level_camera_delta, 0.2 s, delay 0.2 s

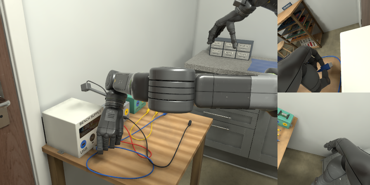R 351 198 1002, 0 100 0, -66 0 75, 96, tips 15 -12 123, 21 106 124, 4 106 125, -13 107 122, -28 104 102. L -108 463 621, -13 99 -1, 5 1 100, 4, tips 19 -33 107, 18 -59 109, 7 -45 63, -10 -43 56, -22 -41 51. Base. Camera 501, 0 39 92, 100 -1 0

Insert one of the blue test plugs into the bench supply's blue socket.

R500499500t500500500 L483502500496530501496t501480488i505521484m500500500r500500500l501501501 B500500500
